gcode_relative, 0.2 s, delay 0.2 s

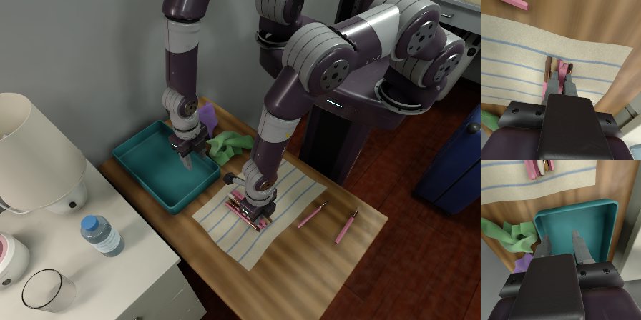R 435 -174 122, 0 0 -100, 100 1 0, 43. L 418 55 37, -1 0 -100, 100 0 -1, 13. Base. Camera 706 275 790, -43 -42 -80, -68 73 -2

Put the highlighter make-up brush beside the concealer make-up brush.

T2 G91 G1 X0.0 Y0.0 Z0.0 A0.0 B0.0 C0.0 S28.2
